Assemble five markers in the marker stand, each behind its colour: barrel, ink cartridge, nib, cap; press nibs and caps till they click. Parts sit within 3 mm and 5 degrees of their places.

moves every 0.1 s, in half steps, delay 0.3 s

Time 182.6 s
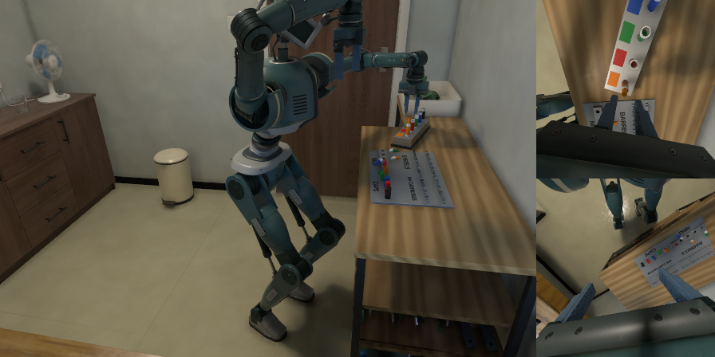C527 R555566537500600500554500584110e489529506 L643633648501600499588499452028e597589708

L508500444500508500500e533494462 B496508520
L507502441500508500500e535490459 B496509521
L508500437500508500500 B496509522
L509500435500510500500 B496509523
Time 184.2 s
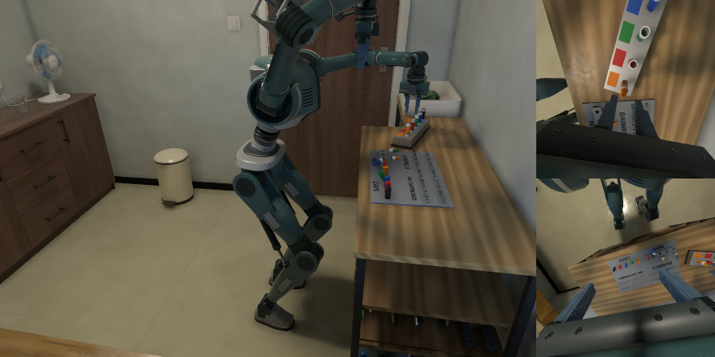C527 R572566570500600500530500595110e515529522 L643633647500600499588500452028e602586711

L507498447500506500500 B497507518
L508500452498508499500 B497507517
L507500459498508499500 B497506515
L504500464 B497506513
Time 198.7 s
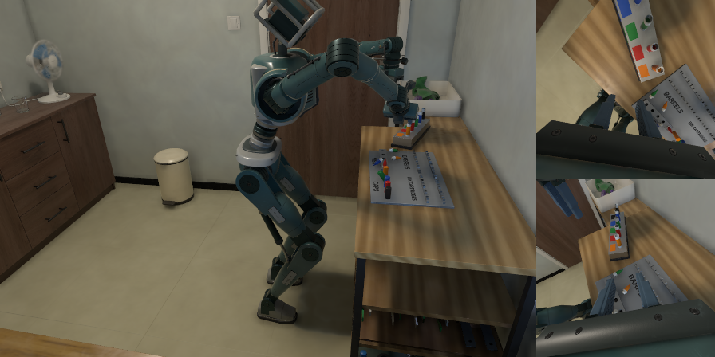C527 R619626597538564567587500451036e548551524 L620620662501600500536499407036e590582729

R462470400476520517500e425506460 L463484523501534502500
R457466389474524520500e421514462 L467486522501532502500
R451462383475524521500e425528460 L478492512500520500500
R451462383475524523500e437542461 L491498505
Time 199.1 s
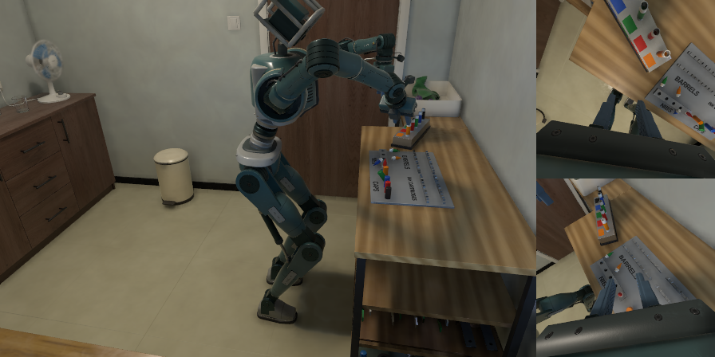C527 R612620580538576552580500441036e533550516 L613617666500600500512500401036e586581734

R451460381476524525500e451550466
R452462385476524527500e467550472
R456466402480520524500e482542480
R466474422486516518500e491530488
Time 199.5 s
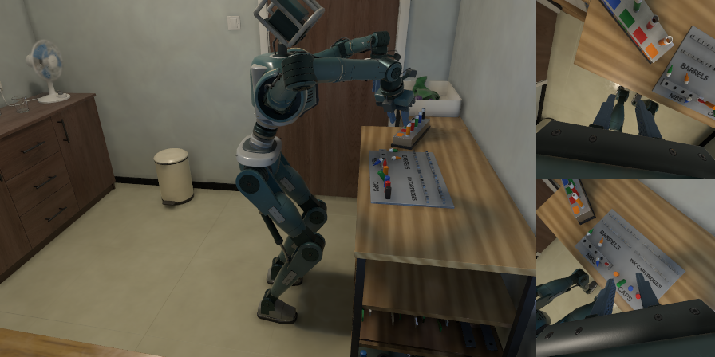C527 R600611552532590528567500426036e514559505 L609616668500600500500500400036e584581737

R480486456493510512500e496516495
R491494484
hold
hold
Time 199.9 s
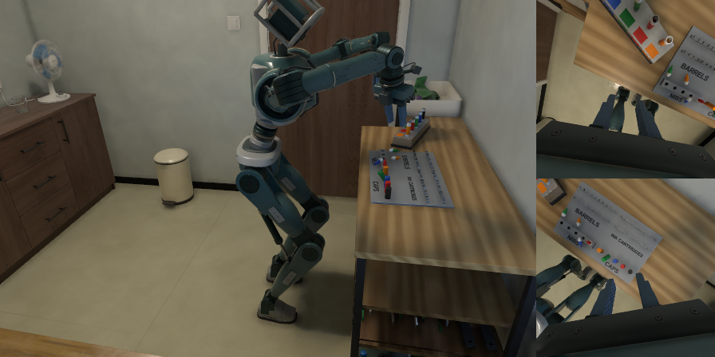C527 R593606536523596516558500418036e511566502 L609616668500600500500500400036e584581737

hold
B495502500
B485505499
B474509497
B463513496
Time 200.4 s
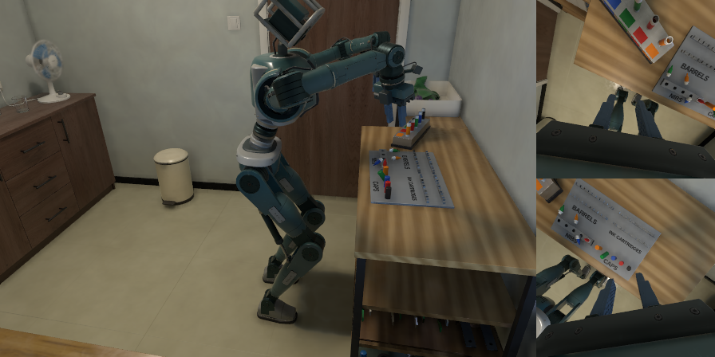C527 R593605536522596515557500418036e511566502 L610616668500600500500500400036e584581737

B454516496
B447518496
B442520495
B439521494
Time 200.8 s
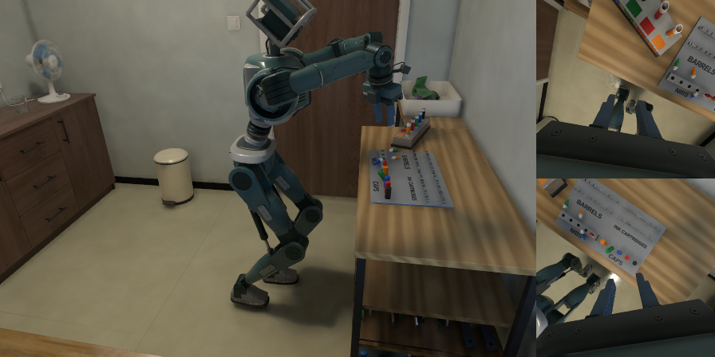C527 R580605541521597515556501417036e496566510 L598616674500600500500500400036e571581744

B438522494
B440521495
B444519495
B450517495
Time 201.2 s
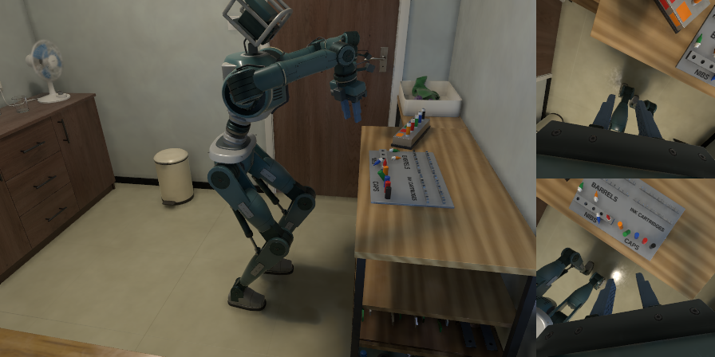C527 R559605552522596515555500417036e477566520 L578616684500600500498500400036e554581753

B457515496
B467512497
B477508498
B489504499
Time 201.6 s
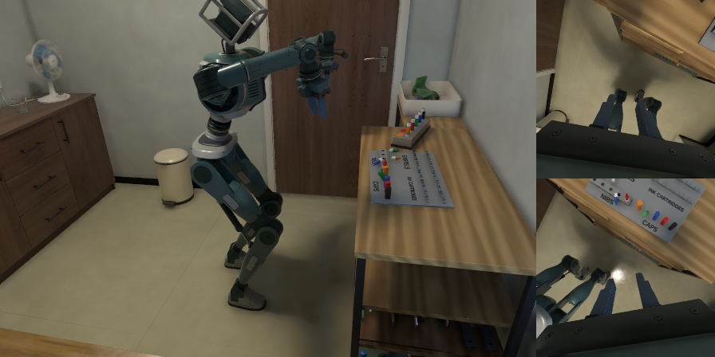C527 R534605564522596514554500416036e452566533 L556616696500600500497500400036e533581765

hold
hold
B500500500
R498504501 L498504501
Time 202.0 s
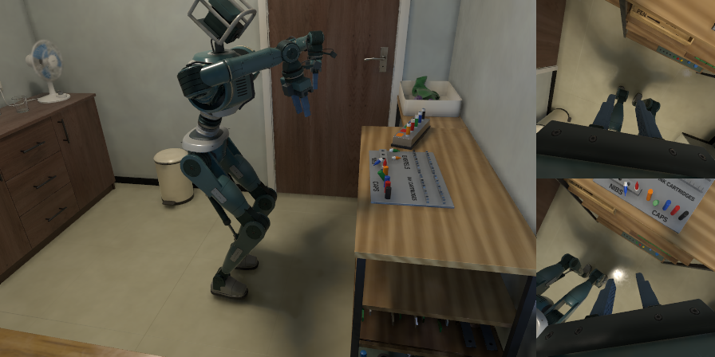C527 R524605569522596514553500415036e441566539 L547616701500600500496500400036e524581770

R498510501e500512500 L498510501e500512500
R500520500e500522500 L500520500e500522500
R502526499e500528500 L502528499e500528500
R500532500e500532500 L500532500e500532500
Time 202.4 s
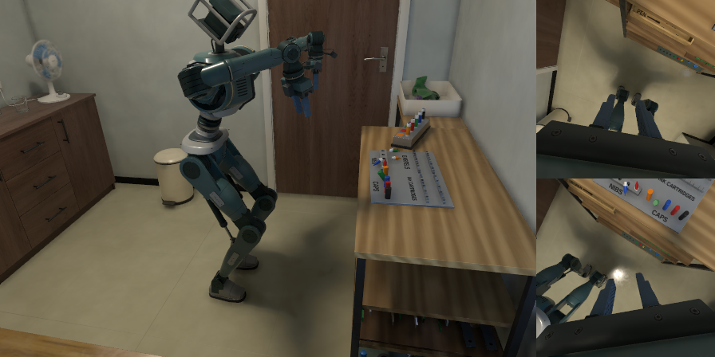C527 R524605569522596514553500416036e442566539 L547616701500600500496500400036e524581770

R500540500e500538500 L500540500e500538500
R500548500e499544498 L500546500e500544500
R500548500e499544498 L500548500e499544503
R500544500e500540500 L500544500e499540503
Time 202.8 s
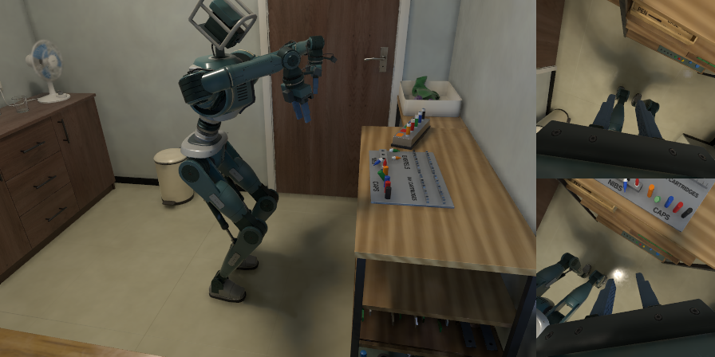C527 R524611569522596514553500415036e441572539 L547622701500600500496500400036e524587770

R500540500e500538500 L500540500e500538500
R500536500e500536500 L500536500e500538500
R500536500e500536500 L500536500e500538500
R500536500e500538500 L500536500e500536500
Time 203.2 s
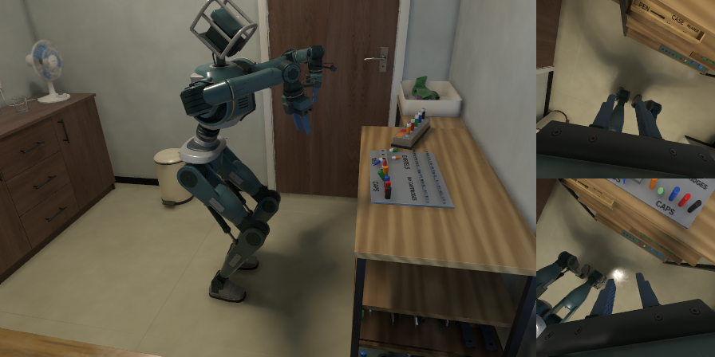C527 R524622569522596514553500415036e441583538 L547633701500600500496500400036e524598770

R500536500e500538500 L500536500e500536500
R500536500e500538500 L500536500e500536500
R500536500e500536500 L500536500e500538500
R500536500e500536500 L500536500e500538500
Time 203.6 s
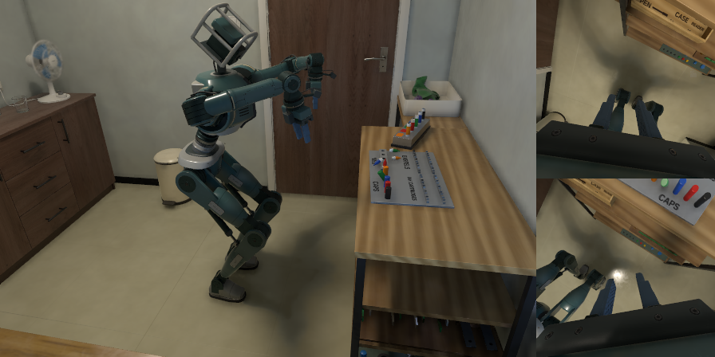C527 R524629569522596514554500416036e441589538 L547640701500600500496500400036e524604770

R500538500e500536500 L500538500e500536500
R500534500e500536500 L500536500e500534500
R500536500e500536500 L500534500e500536500
R500538500e500536500 L500536500e500538500
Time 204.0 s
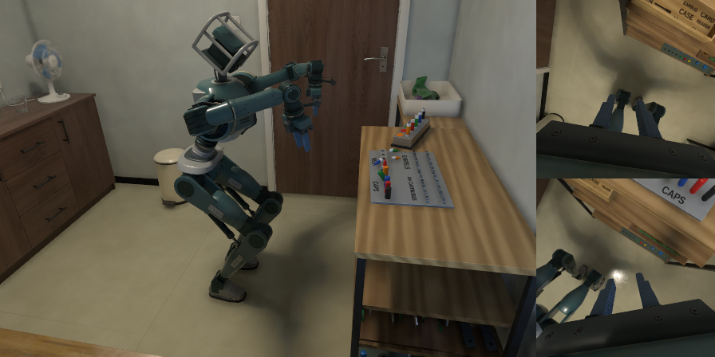C527 R524638569522596514553500415036e441599538 L547649701500600500496500400036e524614770

R500536500e500536500 L500536500e500536500
R500534500e500536500 L500536500e500536500
R500536500e500536500 L500538500e500536500
R500536500e500536500 L500536500e500536500
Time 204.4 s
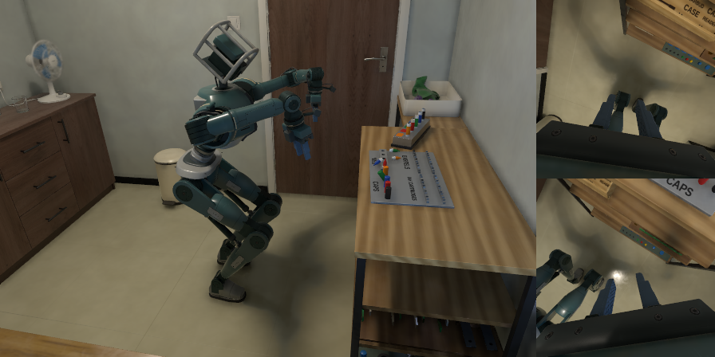C527 R524646569522596514553500415036e441607538 L547657701500600500496500400036e524622770

R500536500e500536500 L500536500e500536500
R500536500e500536500 L500536500e500536500
R500534500e500536500 L500534500e500534500
R500534500e500536500 L500534500e500534500
